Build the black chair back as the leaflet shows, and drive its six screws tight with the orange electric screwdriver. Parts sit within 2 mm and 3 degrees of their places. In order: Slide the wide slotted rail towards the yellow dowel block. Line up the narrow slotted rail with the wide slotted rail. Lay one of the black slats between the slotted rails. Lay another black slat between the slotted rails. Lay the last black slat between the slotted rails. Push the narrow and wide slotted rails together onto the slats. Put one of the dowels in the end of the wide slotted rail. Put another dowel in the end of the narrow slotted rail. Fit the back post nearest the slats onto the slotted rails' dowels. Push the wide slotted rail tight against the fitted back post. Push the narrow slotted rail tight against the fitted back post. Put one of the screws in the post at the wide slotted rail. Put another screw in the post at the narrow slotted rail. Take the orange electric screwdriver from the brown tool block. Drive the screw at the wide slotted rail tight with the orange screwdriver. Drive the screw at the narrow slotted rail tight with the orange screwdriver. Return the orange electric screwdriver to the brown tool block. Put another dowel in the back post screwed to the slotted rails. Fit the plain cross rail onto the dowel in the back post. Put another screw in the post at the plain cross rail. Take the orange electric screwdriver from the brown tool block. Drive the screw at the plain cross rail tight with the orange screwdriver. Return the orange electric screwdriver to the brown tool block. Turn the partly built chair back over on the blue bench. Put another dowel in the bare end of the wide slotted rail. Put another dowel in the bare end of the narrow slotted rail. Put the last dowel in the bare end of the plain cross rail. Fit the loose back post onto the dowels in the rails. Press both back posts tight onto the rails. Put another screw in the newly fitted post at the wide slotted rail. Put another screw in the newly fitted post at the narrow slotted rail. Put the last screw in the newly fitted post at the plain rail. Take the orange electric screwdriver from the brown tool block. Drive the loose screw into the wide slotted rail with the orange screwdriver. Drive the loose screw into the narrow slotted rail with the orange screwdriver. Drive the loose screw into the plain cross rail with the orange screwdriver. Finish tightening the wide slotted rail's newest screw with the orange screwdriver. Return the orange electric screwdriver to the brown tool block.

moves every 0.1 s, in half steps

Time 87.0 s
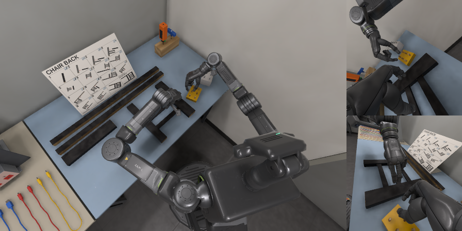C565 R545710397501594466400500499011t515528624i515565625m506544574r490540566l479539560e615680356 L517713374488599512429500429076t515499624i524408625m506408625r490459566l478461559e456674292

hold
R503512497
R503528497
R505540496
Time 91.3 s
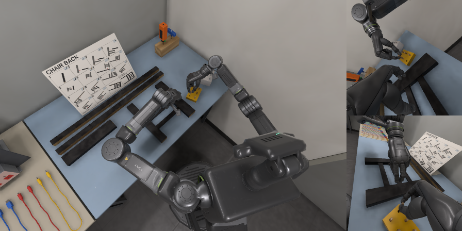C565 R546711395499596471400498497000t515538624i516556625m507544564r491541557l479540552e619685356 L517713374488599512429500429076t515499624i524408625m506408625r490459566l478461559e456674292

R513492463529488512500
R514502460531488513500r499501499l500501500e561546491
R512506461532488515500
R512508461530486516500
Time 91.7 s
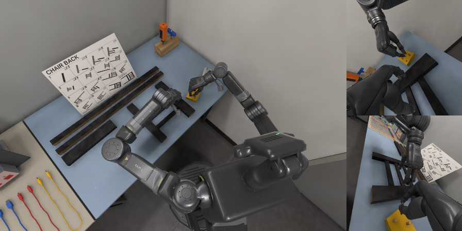C565 R548711388491599493401491487000t515538624i516556625m507545563r490542556l478541551e631695354 L517713374488599512429500429076t515499624i524408625m506408625r490459566l478461559e456675292

R512508461529486514500
R512506461531486513500
R512506461531486513500
R512508461531486513500
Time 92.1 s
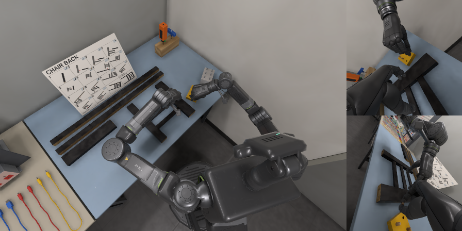C565 R550713380480597517405485473000t515538624i516556625m507545563r490542556l478541551e641703349 L517713374488599512429500429076t515499624i524408625m506408625r490459566l478461559e456675292

R512510461531486513500 L509500505
R513508463532486515500 L520504518
R514508464530486516500 L534510532501498502500
R513510463529486514500 L545512542
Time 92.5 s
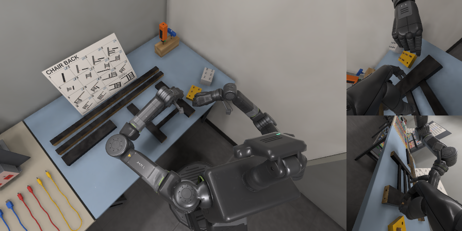C565 R552715373468588536410483460000t515538624i516556625m507545563r490542556l478541551e650710343 L521715379487599512430499429076t515499624i524408625m506408625r490459566l478461559e459675296

R513510463531486513500 L545510542
R511510463531488513500 L534508532
R511510463531488513500 L519504516
R510510461531486513500
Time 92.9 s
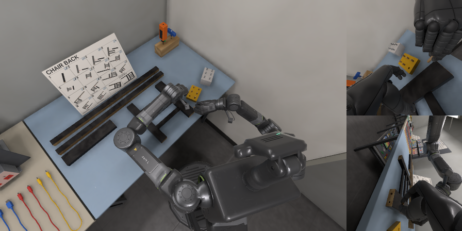C565 R553717366456574551416486448000t515538624i516556625m507545563r490542556l478541551e658715336 L528716385487598512430499429076t515499624i524408625m506408625r490459566l478461559e466677303

R510510461532486515500
R511512463532486515500
R511512463531486513500
R512510465531488513500
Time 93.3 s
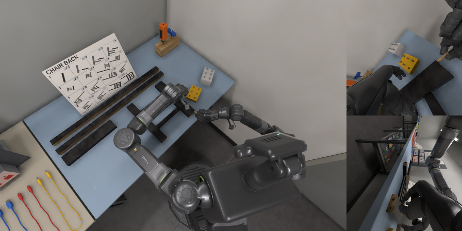C565 R555719359444556561423491437000t515538624i516556625m507545563r490542556l478541551e667719327 L527716384487598512430499429076t515499624i524408625m506408625r490459566l478461559e466677303

R512512465531488513500
R510514466531486513500
R505522474529488512500
R497530488519492510500
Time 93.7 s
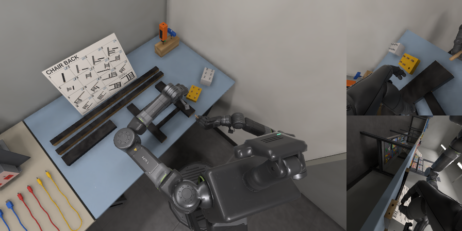C565 R556722353434537565429499429000t515538624i516556625m507545563r490542556l478541551e675720320 L527716384487598512430499428076t515499624i524408625m506408625r490459566l478461559e466677303

R493536498510496504500
R490532506
R491522506
R496510501
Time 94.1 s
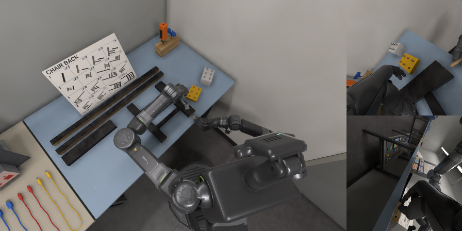C565 R554728355433534566430500429000t515538624i516556625m507545563r490542556l478541551e675721319 L527717385487598512430499428076t515499624i524408625m506408625r490459566l478461559e466677303

hold
hold
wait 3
R498498501 L497498499
hold
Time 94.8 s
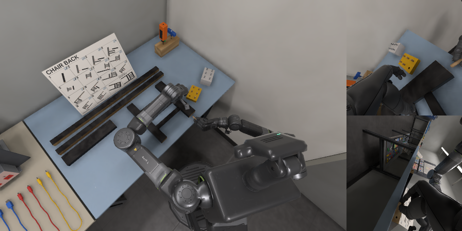C565 R554729355433534566430500429000t515538624i516556625m507545563r490542556l478541551e675721319 L527716385487598512430499429076t515499624i524408625m506408625r490459566l478461559e466677303

hold
hold
R499498498503496503500 L502514499
R498498501507492506500 L501532497
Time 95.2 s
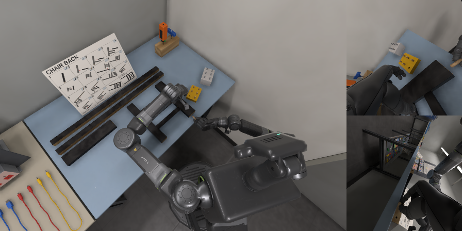C565 R554728355433534565430500428000t515538624i516556625m507545563r490542556l478541551e675720319 L527717385487598512430500428076t515499624i524408625m506408625r490459566l478461559e466677303

R499500503507490508500 L501544497
R499500503508490510500 L499540498
R499500503510490509500 L499532498
R499498503509492507500 L499520498t500496500i500503500m500503500
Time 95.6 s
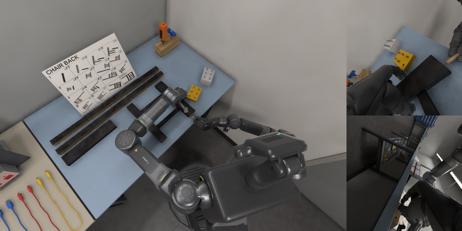C565 R553728355425525562436500423000t515538624i516556625m507545563r490542556l478541551e677717322 L527726385487598512430499428076t515499624i524408625m506408625r490459566l478461559e466682302

R499500503507492506500 L499510498t500494500i500505500m500505500
R498500501505494507500 Lt500494500
R498498501504496505500 Lt500495500i500505500m500505500
R500498500504496505500 Lt500495500i500505500m500505500
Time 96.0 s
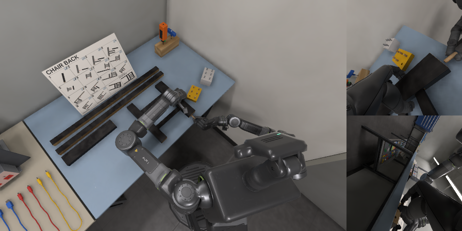C565 R553729356422520559440501420000t515538624i516556625m507545563r490542556l478541551e676719320 L527728385487598512430499428066t515493624i524412625m506413625r490459566l478461559e466682302

R500498500 Lt500495500i500505500m500505500
Lt500495500i500505500m500505500
L501498497t500496500i499500500m500500499
Lt500494500i499503500m500503499
Lt501482498i499508499m500509498r500500497l501500498
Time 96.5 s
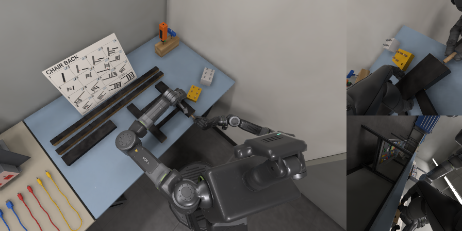C565 R553728356421518558441501419000t515538624i516556625m507545563r490542556l478541551e676720319 L527728385487598512430499428057t515489624i524416625m506416625r490459566l478461559e466682302

Lt502471494i499515498m500515497
Lt503469493i499516498m500516497r500500497l501499497
R499498498 Lt503468493i499517498m499517496r500500497
R499500496 Lr500500497l501500498
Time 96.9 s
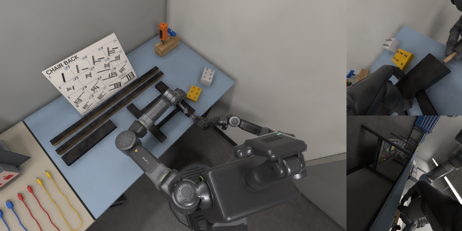C565 R553728356421518558441501419000t515538624i516556625m507545563r490542556l478541551e676720320 L527728384487598512430499428054t515487624i524418625m506418625r490459562l479460556e466682302

Lr500500497l500500498
Lr500500497l500500498
hold
Lr500499497l500499498
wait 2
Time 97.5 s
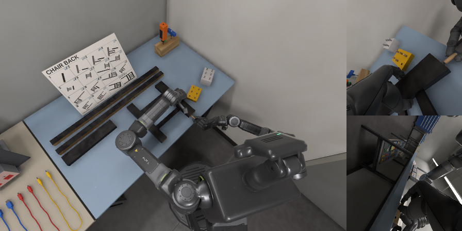C565 R552729356421518558441501419000t515538624i516556625m507545563r490542556l478541551e676720319 L527728384487598512430499429054t515487624i524418625m506418625r490459558l479459552e466682302

R496498501 Lr499499498l500499499
R495496504e496494510
R493496505
R493498505
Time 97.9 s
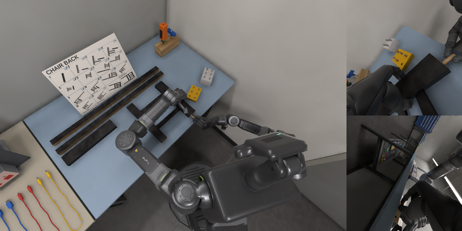C565 R552728357421518558441501419000t515538624i516556625m507545563r490542556l478541551e675719321 L527728385487598512430499429054t515487624i524418625m506418625r490458556l478458551e466682302

R493498505
R494496507
hold
hold
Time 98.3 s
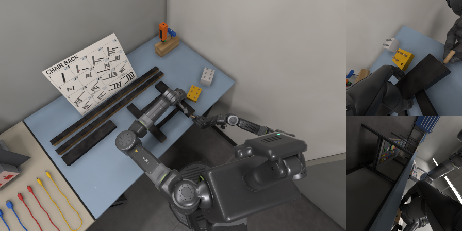C565 R551728358421518558441501419000t516542623i517553624m507545563r490542556l478541551e674719322 L527728385487598512430499428054t515487624i524418625m506418625r490458556l478458551e466682302

Rr500501499
Rt499497501i499502501m500499511r500498510l501498508
Rt499500501i500500501
Ri500499501
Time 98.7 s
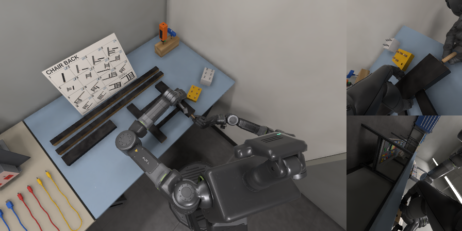C565 R550728358421518558441501419000t515541623i516554625m507544568r490541561l479540555e674719322 L527728384487598512430499429054t515487624i524418625m506418625r490458556l478458551e466682302

R499498498t500494501i500504501r500500502 Lt502475496i499513499m500513498r500499500
Rt500489500i499510500l500500501 Lt501491500i500504500m500504500
Lt500501500i500499500m500499500r500501500
Lt500501500i500499500m500499500r500501500
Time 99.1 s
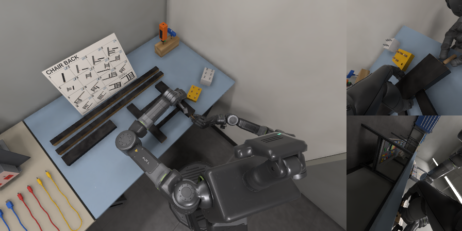C565 R550728358421518558441501419005t515532624i516561625m507544574r490540566l479539560e674719322 L527728384487598512430499428056t514488625i524417625m506417625r490458556l478458551e466682302

Rt500497500 Lt500501500i500498500m500498500
Lt500502500i500498500m500498500
Lt500506500i500494500m500494500r500500501l500501501
Lt501511500i500490500m500490500r500501502l500502504
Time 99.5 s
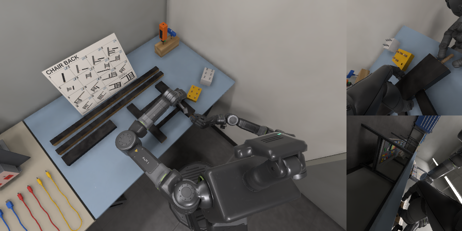C565 R550728358421518558441501419009t515529624i515564625m507544574r490540566l479539560e674719322 L527728384487598512430499428062t514491625i524414625m506414625r490459557l478459551e466682302

Lt501508500i500493500m500493500r500501506l500501503
Li500497500m500497500r500501504l501502503
Lr500500503l501501504
Lr500500502l501501504
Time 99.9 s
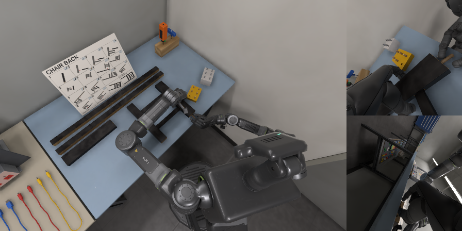C565 R550728358421518558441501419009t515529624i515564625m507544574r490540566l479539560e674719322 L527728384487598512430499428077t515499625i524407625m506407625r490460562l479461556e466682302

Lr500500502l500499503
Lr500500502l500500502
Lr500500502
R503498497 L500494500r500500502
R514492486 L499474498r500500502
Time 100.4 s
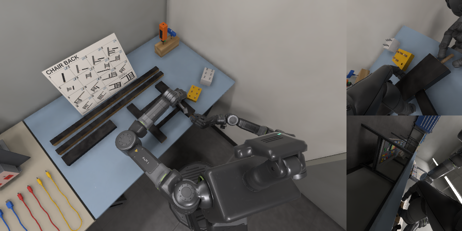C565 R550728358421518558441501419010t515529624i515564625m507544574r490540566l479539560e674719322 L527728385487598512430499428077t515499625i524407625m506407625r490460565l478461559e466682302

R525478475 L498450494e494472502
R523450476499500498500 L486432482e481462490
R514430481496502495500 L472424468501498502500
R502434493487504488500 L453434452503496503500
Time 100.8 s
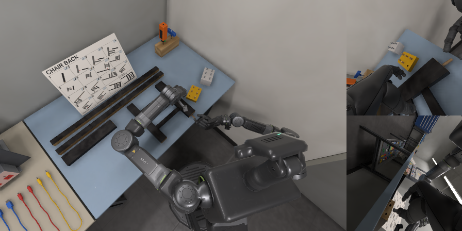C565 R555720354422520559440501420010t515529624i515564625m507544574r490540566l479539560e680713324 L524715381486598512431499428077t515499625i524407625m506407625r490460566l478461559e463676300

R492450501476508482500 L441446439503496503500
R487468505471510477500 L437456433503496503500
R488476507471510475500 L434454432503494503500
R488482507471512477500 L437456433501494504500
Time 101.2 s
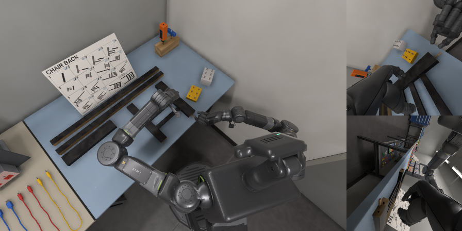C565 R553713355430542558435496424010t515529624i515564625m507544574r490540566l479539560e675708333 L511705369484598515433500426077t515499625i524407625m506407625r490460566l478461559e452671285

R488484509471512477500 L437456433501496504500
R488486509471512477500 L439456434501496504500
R489488511471512477500 L443460439501496504500
R488490509471510477500 L457468452501496504500
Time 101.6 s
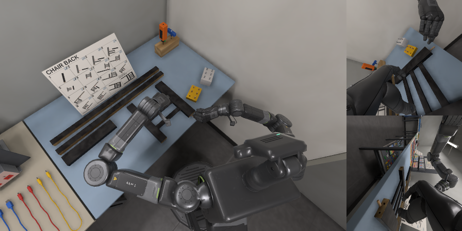C565 R551711357444564552427493432010t515529624i515564625m507544574r490540566l479539560e666705340 L497696355481597516436500424077t515499625i524407625m506407625r490460566l478461559e446667269

R488490509471510477500 L472478468
R489488511471510477500 L488488485
R487488511471512477500
R487488511471512477500
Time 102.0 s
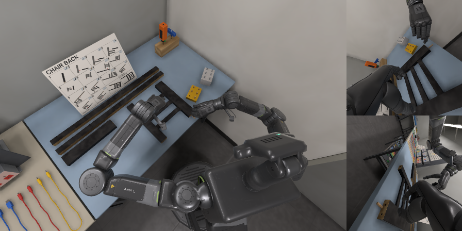C565 R549711359458580542422492438010t515529624i515564625m507544574r490540566l479539560e656700348 L493694351480597517436500423077t515499625i524407625m506407625r490460566l478461559e445666264

R489488511471510477500
R489490511471510477500 L501496497
R489490511473510476500
R487490511473512476500
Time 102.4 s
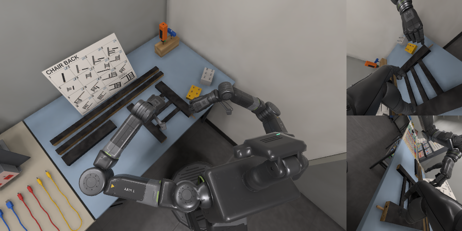C565 R547709361478594524415494447010t515529624i515564625m507544574r490540566l479539560e646694353 L493694351480597516436500423077t515499625i524407625m506407625r490460566l478461559e445666263

R487490511474512478500
R489492511475510480500
R491492510477508481500
R494494507483506485500
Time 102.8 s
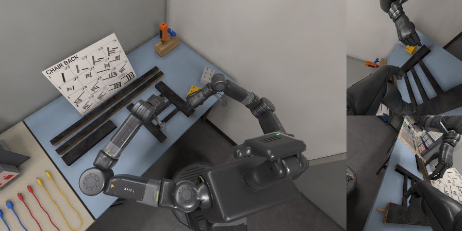C565 R545708363494600507411498455010t515529624i515564625m507544574r490540566l479539560e637689356 L493694351480597516436500423077t515499625i524407625m506407625r490460566l478461559e445666263

R497496503490504491500
R501496502494504496500
R501496502494504496500
hold
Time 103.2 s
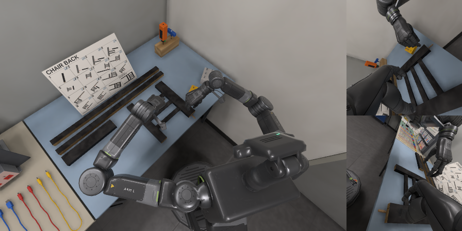C565 R544708364499600501410500457010t515529624i515564625m507544574r490540566l479539560e634687357 L493694351480597516436500423077t515499625i524407625m506407625r490460566l478461559e445666263

hold
hold
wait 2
R504498499 L504498499
R504498500
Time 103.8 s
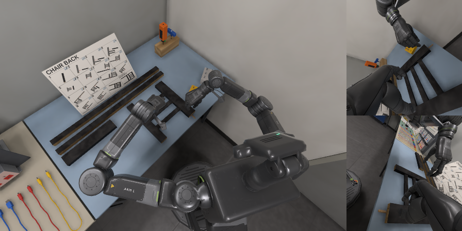C565 R544708364500600500409500458010t515529624i515564625m507544574r490540566l479539560e634687357 L493694351480597516436500423077t515499625i524407625m506407625r490460566l478461559e445666263

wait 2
L504496499
hold
Rt500499501i499503501
Rt500490502i499513502
Rt500476502i499527501
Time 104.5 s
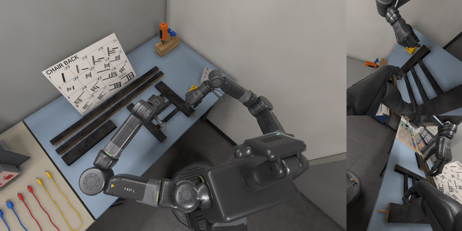C565 R544708364500600500409500458014t515527625i515567627m507544574r490540566l479539560e634687357 L494694351480597516436500423077t515499625i524407625m506407625r490460566l478461559e445666264

Rt500465499i500535498
Rt500468497i501529496
hold
hold
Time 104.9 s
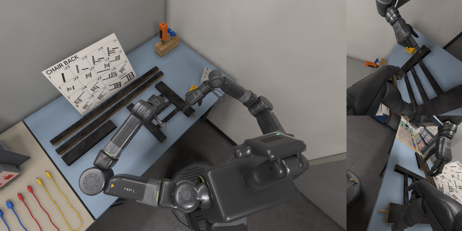C565 R544708364500600500409500458068t515490624i515604624m507544574r490540566l479539560e634687357 L494694351480597516436500423077t515499625i524407625m506407625r490460566l478461559e445666264

hold
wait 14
Ri500498501
R505502496505498502500t500505501i499487502
R507508495509496505500t500511501i499482497
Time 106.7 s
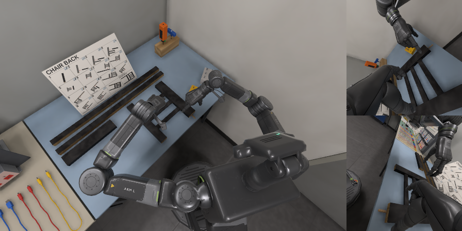C565 R544708364499600501410500457069t515489623i515602625m507544574r490540566l479539560e634687356 L493694351480597516436500423077t515499625i524407625m506407625r490460566l478461559e445666264

R509510494509494507500t500512501i500485496
R509510494509496507500t500511499i500490489
R507510495511496506500t500510494i501490486
R507510495511496506500t500512487i501489488
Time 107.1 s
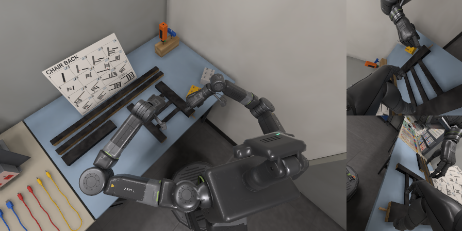C565 R545710363495600507411499454046t515502624i515583617m507544574r490540566l479539560e638690356 L494694351480597516436500423077t515499625i524407625m506407625r490460566l478461559e445666264

R507510495509496507500t501512484i502490493
R507510497510496509500t501510487i501491498
R507508497512494508500t502512493i501495499
R507510495511494506500t501510498i501495500
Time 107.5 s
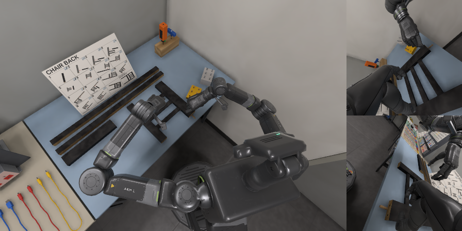C565 R546713363489598516413498451023t516518607i517570608m507544574r490540566l479539560e641693354 L494694351480597516436500423077t515499625i524407625m506407625r490460566l478461559e445666264

R507510495509496507500t501511500i501495500
R507510495509496507500
R507510495509496507500t499497499i500498499l500500499
R507510495511496506500t500496499i500499500l501500500
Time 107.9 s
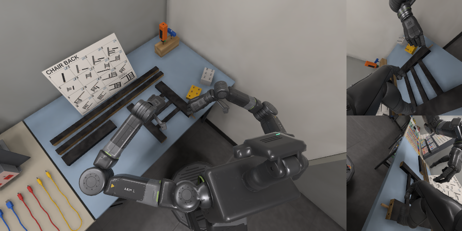C565 R547715362484596522415498448011t517528607i518565607m507544574r490540566l479539560e645695353 L494694351480597516436500423077t515499625i524407625m506407625r490460566l478461559e445666264

R507510495511496506500t500500499
R507510495509494507500t501502501
R507510497509494507500t501504500
R507510497511496506500t500501500i500498500
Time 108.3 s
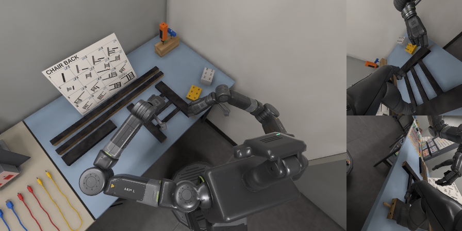C565 R548718362478593529417498444012t518527607i518565608m507544574r490540566l479539559e648698351 L494694351480597516436500423077t515499625i524407625m506407625r490460566l478461559e445666264

R507510495511496506500t500503499i501496499m500500498r500501498l500500498e520506492
R509510494509496507500t499500500i500499500m500499500r500500501l499500500e520506492
R507510497509496507500t500501500i500501500r500500501
R507512495509496507500l500500501
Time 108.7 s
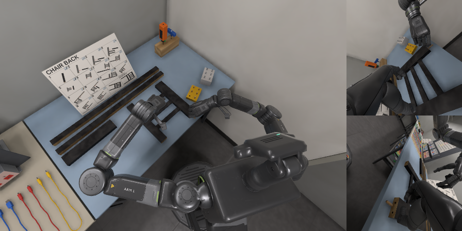C565 R548720362474590534418498442009t517529606i518562607m507543573r490540565l478539559e652699349 L494694351480597516436500423077t515499625i524407625m506407625r490460566l478461559e445666264

R507510495509496507500 L502498499
R507510495512494508500
R507510495511494506500
R507512497511496506500
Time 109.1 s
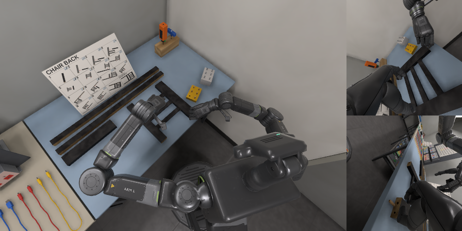C565 R549723361467585541421499439009t518529606i518564608m507543574r490540566l479539559e655702347 L494694351480597516436500423077t515499625i524407625m506407625r490460566l478461559e445666264

R507512497509496507500
R507510495509496507500
R507510495509496507500
R507512495509496507500
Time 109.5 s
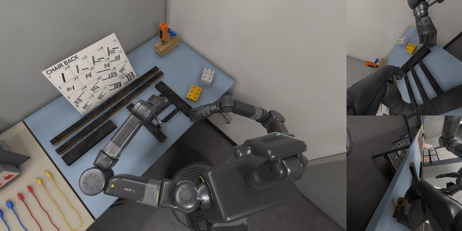C565 R550725361462581545423499436009t518529606i518564608m507543574r490540566l479539559e659704344 L493694351480597516436500423077t515499625i524407625m506407625r490460566l478461559e445666264

R507516497509496507500
R506520498509496505500
R504522499
R502520499
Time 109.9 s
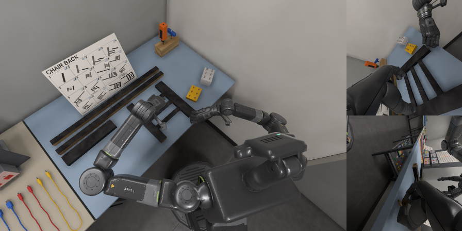C565 R551729361458577549424500434009t518529606i518564608m507543574r490540566l479539559e661707342 L494694351480597516436500423077t515499625i524407625m506407625r490460566l478461559e445666264

R502514499
hold
hold
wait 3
R502500499
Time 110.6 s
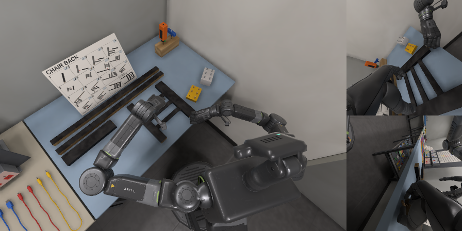C565 R551731361458577549424500435009t518529606i518564608m507543574r490540566l479539559e662707341 L494694351480597516436500423077t515499625i524407625m506407625r490460566l478461559e445666264

R502502499
hold
R501500497
R501500497t500505500i500495500
hold
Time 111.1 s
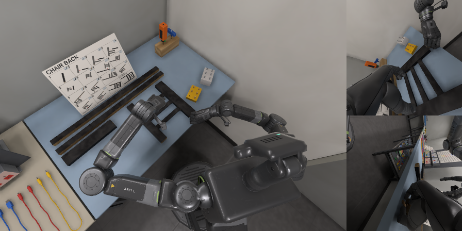C565 R550732361458577549424500435008t517530606i518563607m507543574r490540566l479539559e662708341 L494694351480597516436500423077t515499625i524407625m506407625r490460566l478461559e445666264

R504500499
Ri500495500
Rt500501500
R502502499t500501500i501495500
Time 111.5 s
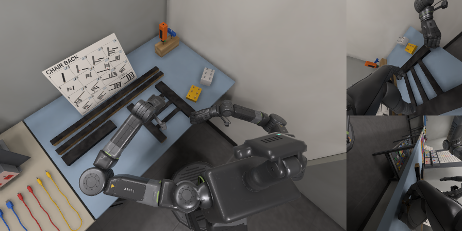C565 R551732360458577549424500434001t517535606i518558608m507543574r490540566l479539559e662708341 L493694351480597516436500423077t515499625i524407625m506407625r490460566l478461559e445666264

Rt500502500i501495500
R502500499t500503500
Rt500503500i500496500
Rt500500499i500500499
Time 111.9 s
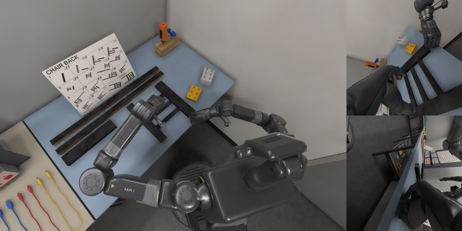C565 R550732360458577548424500434000t517536607i519554608m507543574r490540566l479539559e661708341 L493694351480597516436500423077t515499625i524407625m506407625r490460566l478461559e445666264

Rt500503498i500497498m500501498r500500498l500500498
Rt501504497m500500497r500500497l501500497
Rt501504498i501496498m500500497
Rm500500497r500500497l501501497
